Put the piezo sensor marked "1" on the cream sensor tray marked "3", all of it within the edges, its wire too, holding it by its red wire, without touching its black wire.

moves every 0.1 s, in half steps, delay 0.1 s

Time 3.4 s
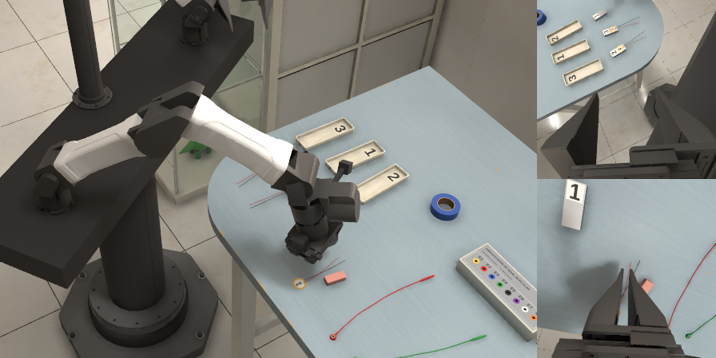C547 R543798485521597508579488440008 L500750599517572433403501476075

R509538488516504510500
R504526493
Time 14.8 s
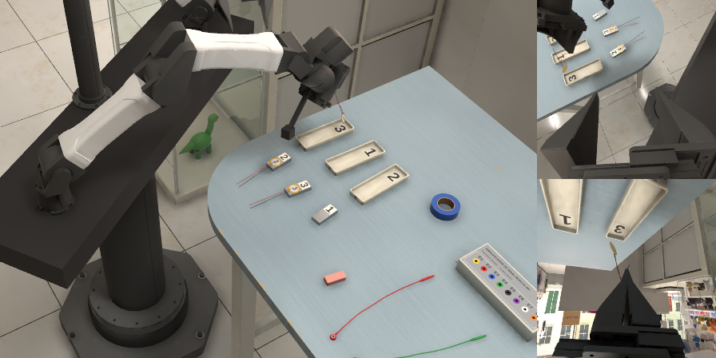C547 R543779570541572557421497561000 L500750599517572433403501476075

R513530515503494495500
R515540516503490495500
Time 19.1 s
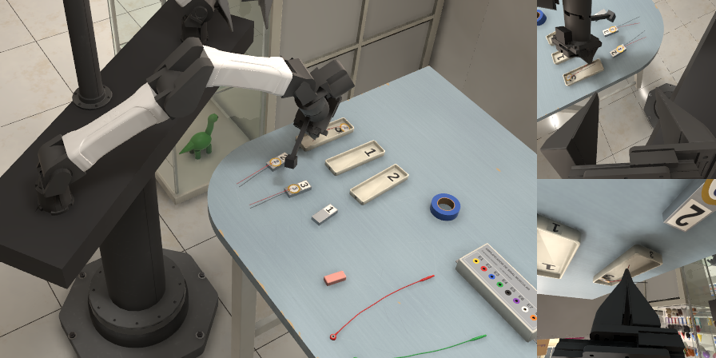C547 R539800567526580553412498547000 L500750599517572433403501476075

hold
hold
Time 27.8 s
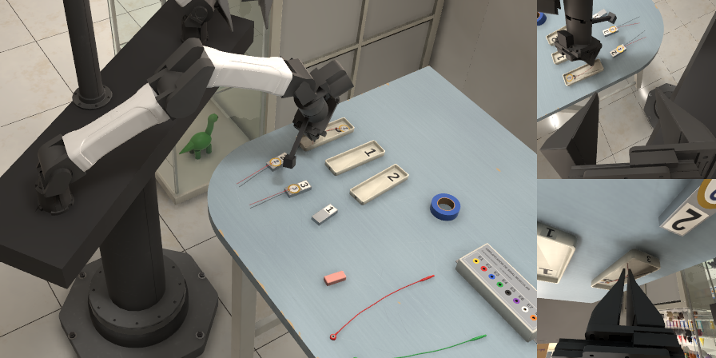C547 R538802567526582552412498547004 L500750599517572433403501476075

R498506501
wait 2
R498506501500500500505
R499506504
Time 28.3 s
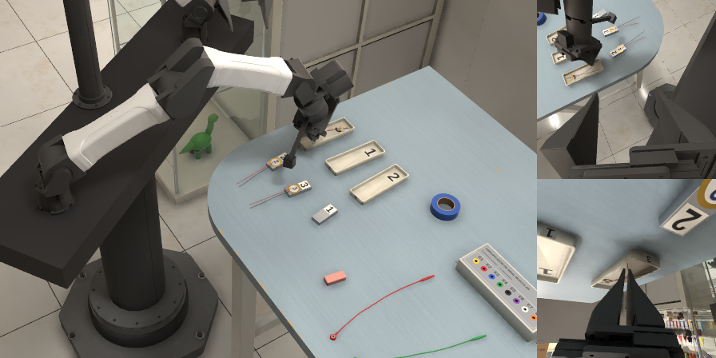C547 R538802567526582552412498547004 L500750599517572433403501476075

R499512504
R499514506
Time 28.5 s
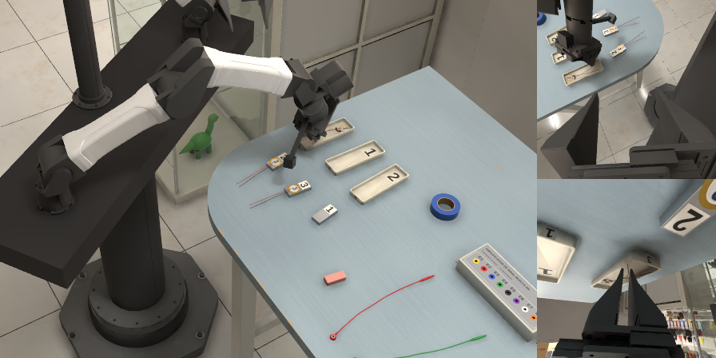C547 R538802568526582552412498547008 L500750599517572433403501476075

R499516506
R499516506
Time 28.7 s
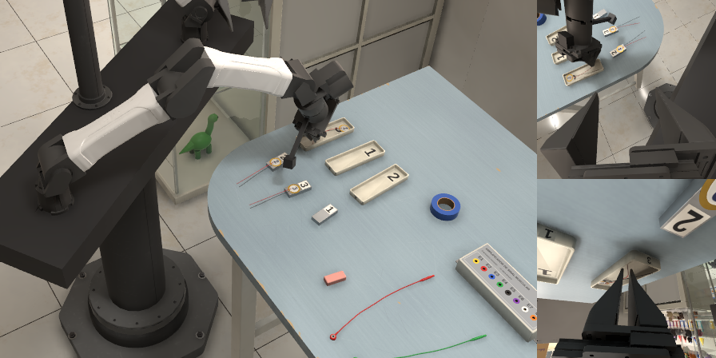C547 R538803568526582552412498547008 L500750599517572433403501476075

hold
R497512503
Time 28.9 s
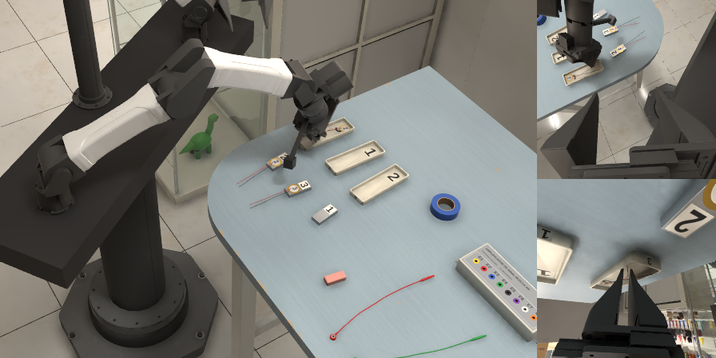C547 R538803568526581552412498547008 L500750599517572433403501476075

hold
hold
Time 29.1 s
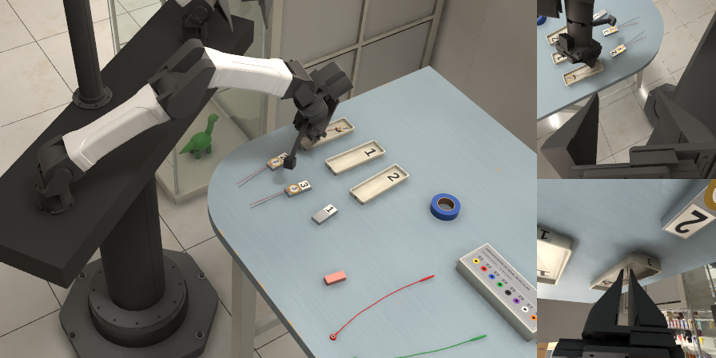C547 R538803569526581552412498547008 L500750599517572433403501476075

R498508501498502501503
R498510501498502501503
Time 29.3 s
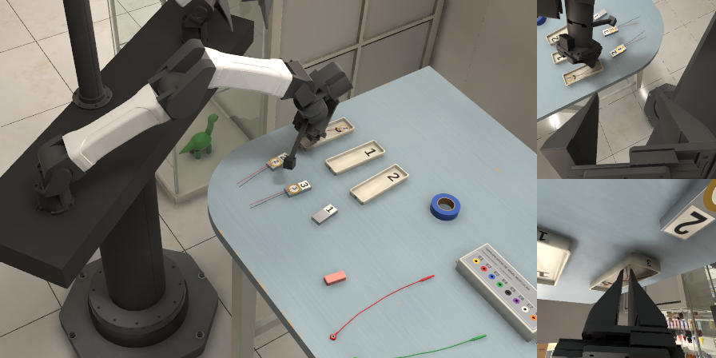C547 R538803569526581552412498547008 L500750599517572433403501476075

R498508501498500501496
R498508501500500502500
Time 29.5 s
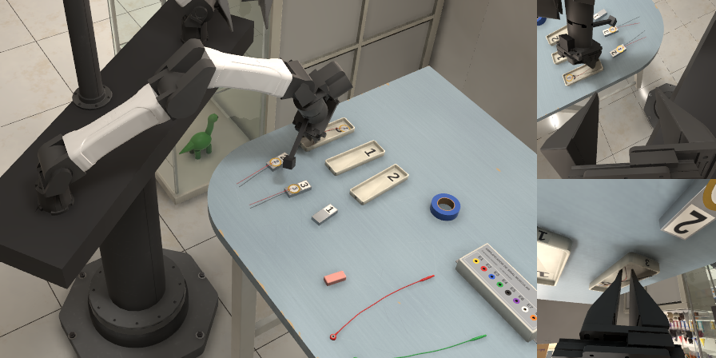C547 R538804569526582551412498548011 L500750599517572433403501476075

hold
R495508503500500502495
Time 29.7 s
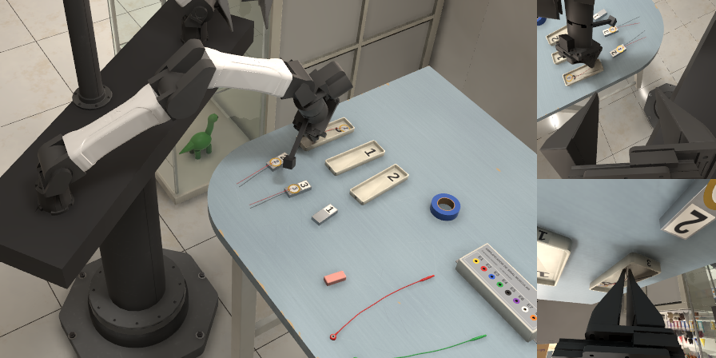C547 R539804569526582551412498548004 L500750599517572433403501476075

hold
hold
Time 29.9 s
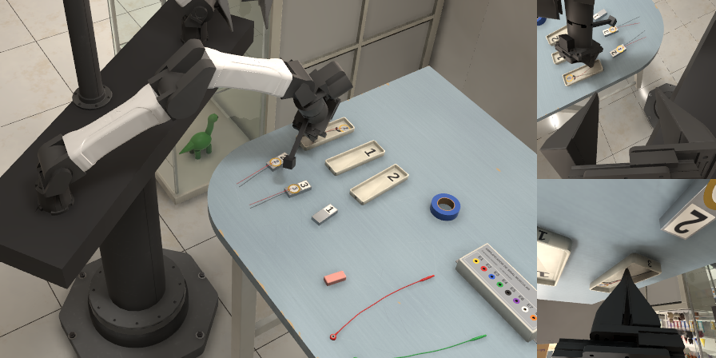C547 R538803569526582552412498548000 L500750599517572433403501476075

R498502500500504502500
R498494500498508501500
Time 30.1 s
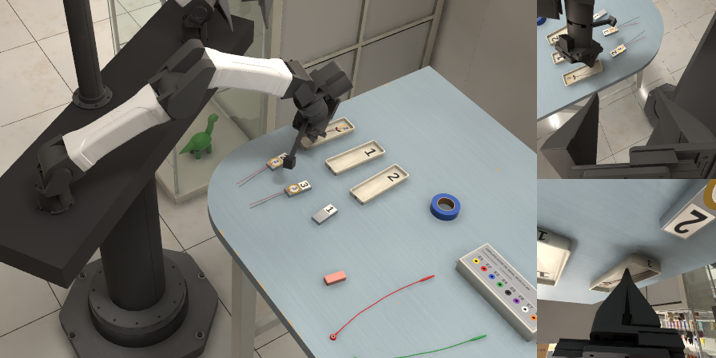C547 R538803569526582552412498548000 L500750599517572433403501476075

R498492501498510501500
R499492498498512501500
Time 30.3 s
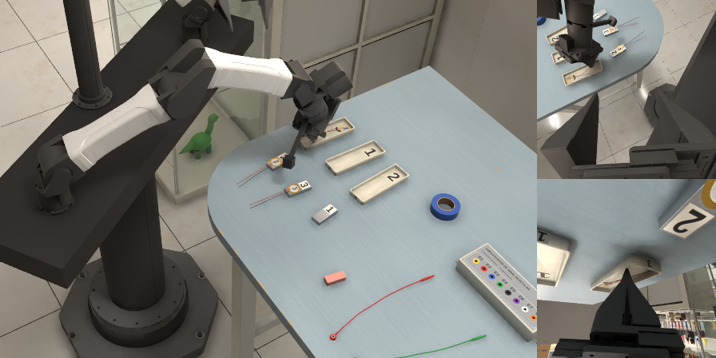C547 R538803569527582551413498549000 L500750599517572433403501476075

R500492498
hold
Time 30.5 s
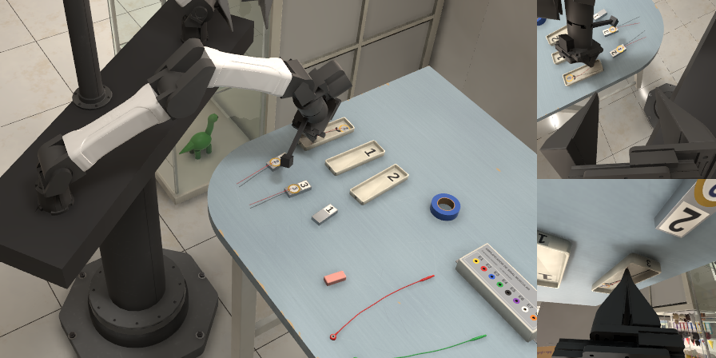C547 R538803568528582549415498552000 L500750599517572433403501476075

hold
R501490502500502498510
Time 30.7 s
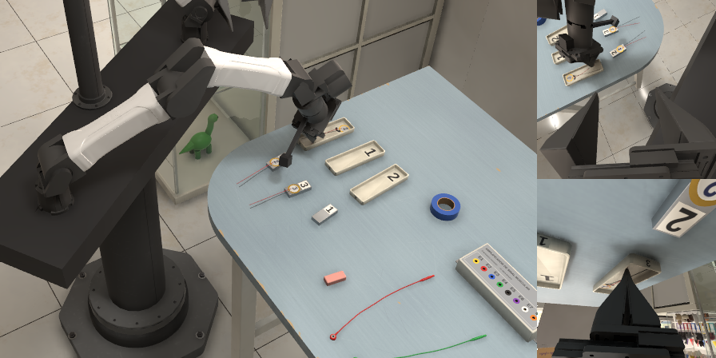C547 R538803568528583549416497554000 L500750599517572433403501476075

R501490502500502498507
hold
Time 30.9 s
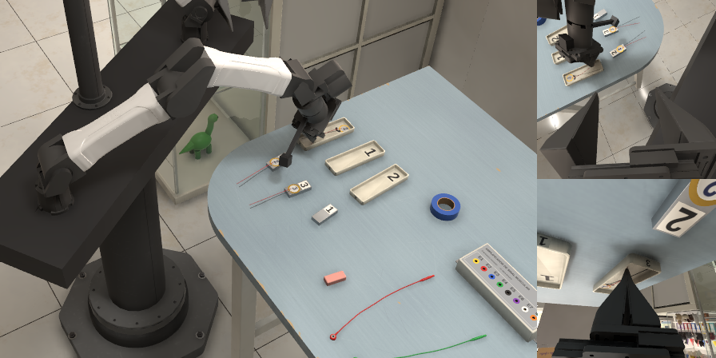C547 R538803568528583549416497554007 L500750599517572433403501476075

hold
hold
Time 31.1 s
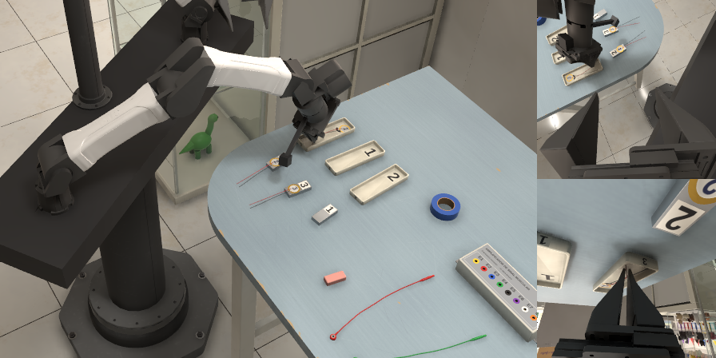C547 R538803568529582549416497554004 L500750599517572433403501476075

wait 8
R500474502
R498454500498502500500
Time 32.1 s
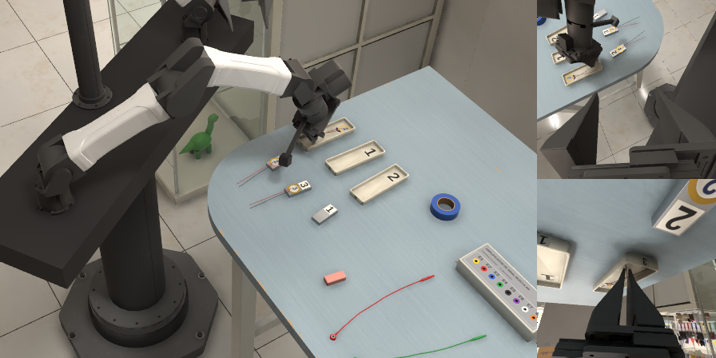C547 R538803568529583549416497554004 L500750599517572433403501476075

R488432489496504501500
R476414480493508502500
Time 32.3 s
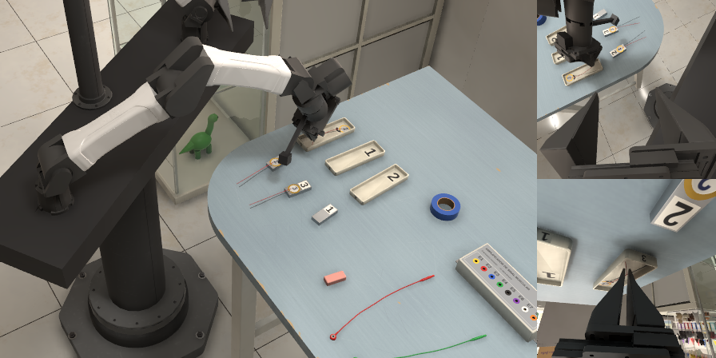C547 R538800567528583548416497554004 L500750599517572433403501476075

R464404471493512504500
R454404462490514506540
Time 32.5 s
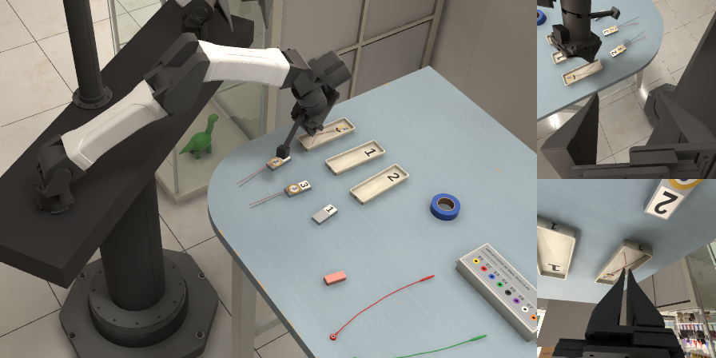C547 R536793565529584545418498557004 L500750599517572433403501476075

R449418463490514508540
R455434466489512510532
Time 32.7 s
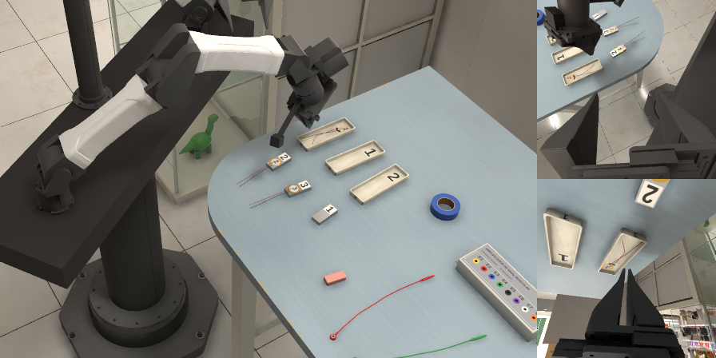C547 R533787563529585543419498559013 L500750599517572433403501476075

R468460478
R480480489
